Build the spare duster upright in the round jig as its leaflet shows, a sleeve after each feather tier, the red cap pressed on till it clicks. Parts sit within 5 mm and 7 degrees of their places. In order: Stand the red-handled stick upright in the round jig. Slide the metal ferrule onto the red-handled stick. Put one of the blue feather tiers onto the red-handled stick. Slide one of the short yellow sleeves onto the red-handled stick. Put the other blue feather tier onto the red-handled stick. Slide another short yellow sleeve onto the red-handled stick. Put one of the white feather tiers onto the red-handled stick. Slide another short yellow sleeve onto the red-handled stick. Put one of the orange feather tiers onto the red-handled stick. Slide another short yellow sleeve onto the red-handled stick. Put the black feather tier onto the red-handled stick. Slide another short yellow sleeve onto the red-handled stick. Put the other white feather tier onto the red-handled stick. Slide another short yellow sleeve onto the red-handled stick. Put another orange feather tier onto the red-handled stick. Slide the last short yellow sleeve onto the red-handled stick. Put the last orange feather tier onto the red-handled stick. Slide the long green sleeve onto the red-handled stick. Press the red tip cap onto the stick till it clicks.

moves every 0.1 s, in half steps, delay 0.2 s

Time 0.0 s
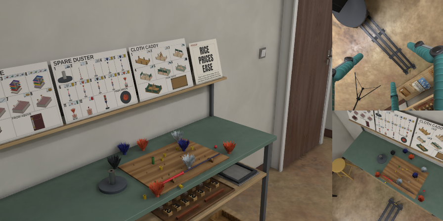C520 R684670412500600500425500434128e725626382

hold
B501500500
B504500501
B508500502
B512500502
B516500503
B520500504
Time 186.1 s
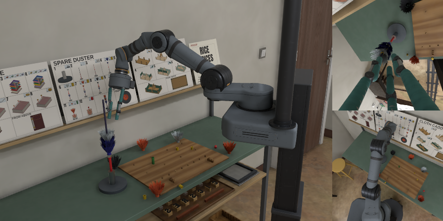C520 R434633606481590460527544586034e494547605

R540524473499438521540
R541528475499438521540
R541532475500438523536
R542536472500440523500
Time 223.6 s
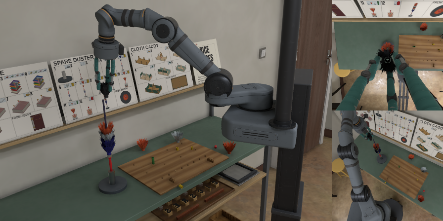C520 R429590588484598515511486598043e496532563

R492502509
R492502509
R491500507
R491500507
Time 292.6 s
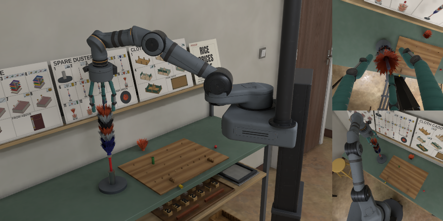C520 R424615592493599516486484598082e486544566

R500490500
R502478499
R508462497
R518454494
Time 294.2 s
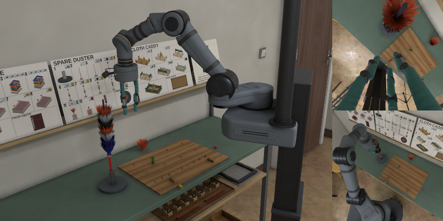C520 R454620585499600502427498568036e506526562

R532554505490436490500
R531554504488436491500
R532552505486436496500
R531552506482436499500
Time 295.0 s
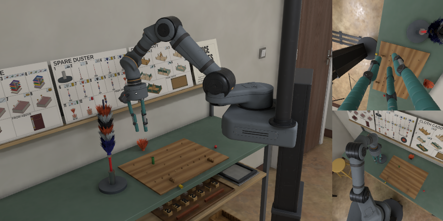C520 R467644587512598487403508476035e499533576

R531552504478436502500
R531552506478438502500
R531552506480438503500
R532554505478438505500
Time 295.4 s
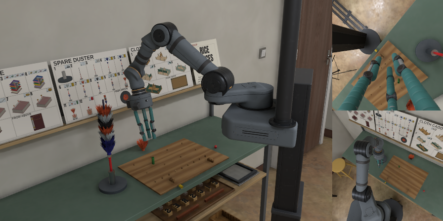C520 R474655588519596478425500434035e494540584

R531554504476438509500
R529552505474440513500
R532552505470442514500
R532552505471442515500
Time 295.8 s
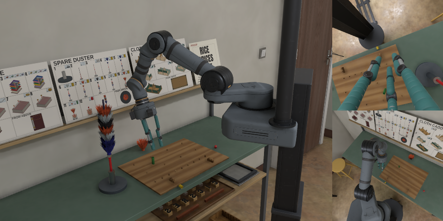C520 R481667589525593472463483409035e490549592

R529552505470442516500
R529552505470444516500
R531552504471444515500
R529554505471444515500
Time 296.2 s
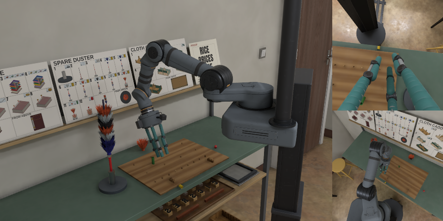C520 R487678590530588463507459409035e488561602

R527560505473448514500
R524562504477456513500
R521558504483464511500
R514550502488474507500
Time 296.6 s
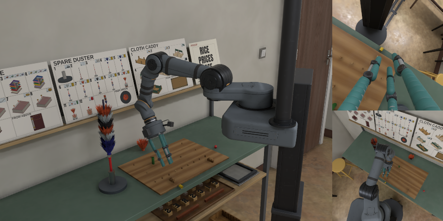C520 R493691591537583458543445429035e486576608

R508536501492484506500
R504524502498492504500
R501512502500498503500
hold
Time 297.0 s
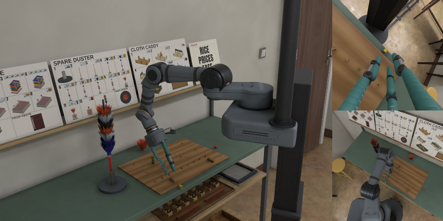C520 R496699592539582458555442439035e486585609

hold
hold
R505504496500502500496
R512510493500506500500
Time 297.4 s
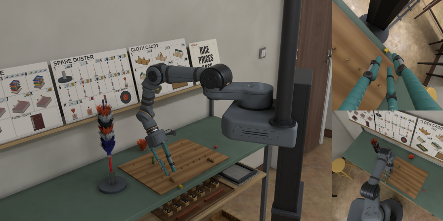C520 R496700592539582458555443439035e486585609

R523520487500510500500
R532526482500512500500
R534530478500512500500
R531532478500510500500
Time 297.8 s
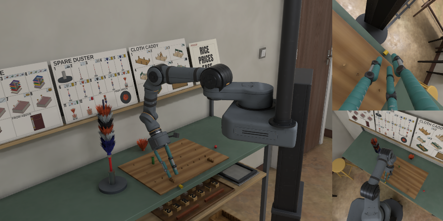C520 R500704589536582455551442436031e487587611

R524532481502508499500
R518530484
R512526486
R509520488
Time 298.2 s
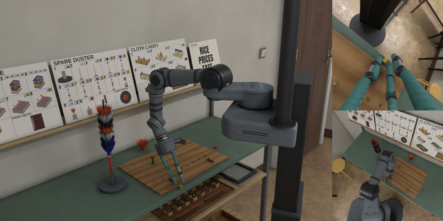C520 R506711585534582453547442433031e489593612

R504514492
R503508495
R502504499
R502504499500500500484
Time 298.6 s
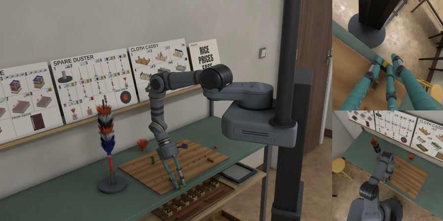C520 R507714583534582453547443433031e489595611

hold
hold
hold
hold
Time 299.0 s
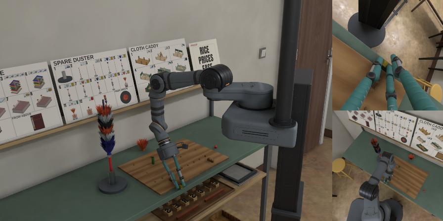C520 R507714583533582453547443433018e489596611

hold
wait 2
R498492501
R498484504
R493468508
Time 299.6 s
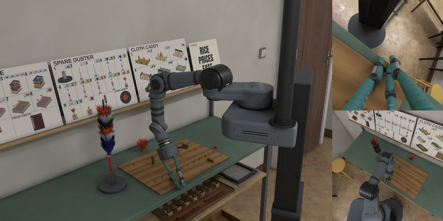C520 R507714583534582453547442433018e489595611

R489450511
R482432519500502500500
R477422523500508497500
R472418522501518492500e510436503
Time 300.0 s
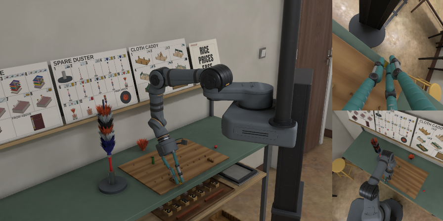C520 R505706585533582454547443433018e489585612

R470424516503530488500
R468434508506542482500
R467440503505552478500
R465444504507558477500
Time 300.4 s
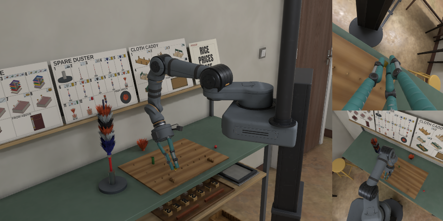C520 R499689589530582451532443424018e491572613

R465448504509562475500
R464450500509562475500
R464450500509562475500
R466448502510562477500
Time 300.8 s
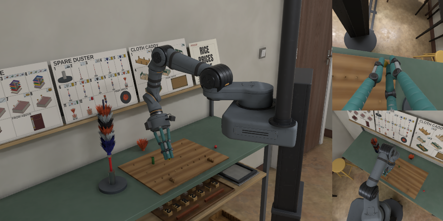C520 R492677590521581445486447417018e494563613

R466448502508562478500
R466450502507562477500
R466450502506560475500
R466448502499560473500
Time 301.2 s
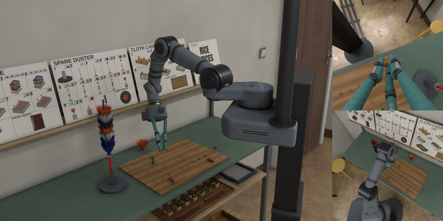C520 R484666590508582444441458430018e498552611

R466448502493560472500
R464448503491558472500
R466450502488558471500
R466450502488558471500
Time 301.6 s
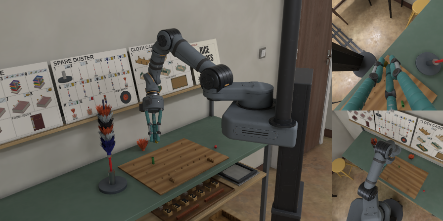C520 R477654590499581441410474465018e501546609

R466448502488558471500
R466448502489560473500
R466450502489560473500
R466450502488558471500
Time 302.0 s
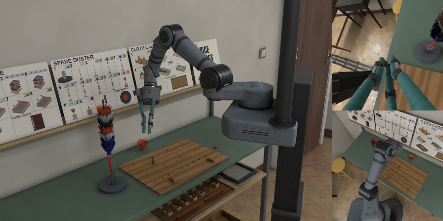C520 R469643591489577437401494509018e504541609

R466448502488558471500
R464448503485558471500
R466448502482556471500
R466448502476554470500
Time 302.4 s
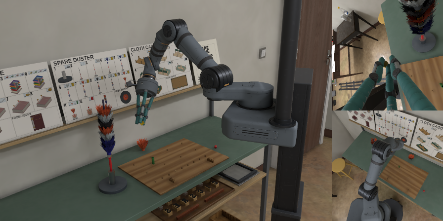C520 R461632591477575438415516551018e507535605

R466448502472552468500
R467448503470550468500
R466448502468548469500
R466448502468550469500
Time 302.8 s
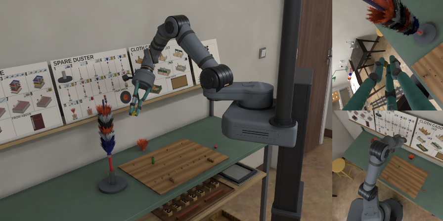C520 R454620592469570436448544573018e509533604

R466448502468550469500e507500492
R466448502468550469500
R464448500469550471500
R462452504471546472500
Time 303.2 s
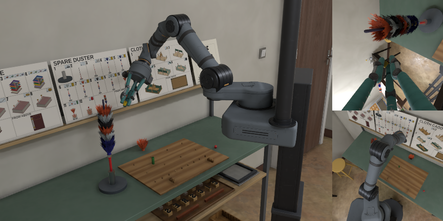C520 R447609592460563433490569571018e510532603

R457458506475542474500
R451466506478534479500
R445474505483526485500
R448484508490516490500
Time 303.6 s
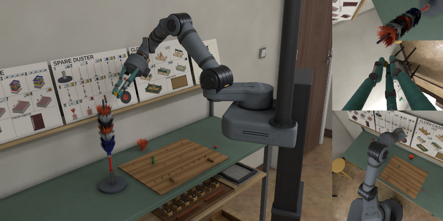C520 R438599593451559436526580553018e510531601

R455494507496508495500
R468498508
R479500506498502501500
hold
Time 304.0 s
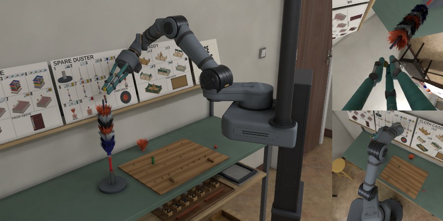C520 R428596594449558437537581545018e505535602

R497500500
hold
hold
hold
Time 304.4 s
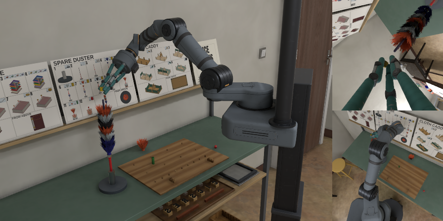C520 R426596595448557436537582544018e505536603

hold
R500504500
R500510500
R500512500
R498512501
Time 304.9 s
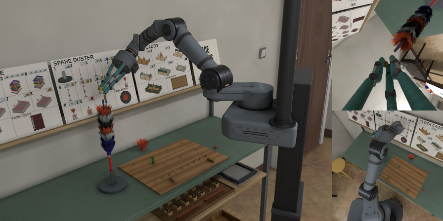C520 R426596595448557437537582544018e504536603

R498512501
R500512500
R500512500
R500510500
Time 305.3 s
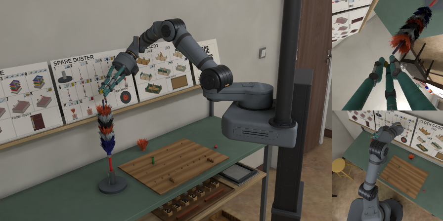C520 R425599595448557437537582544018e504537603

R500510500
R500512500
R500512500
R500510500
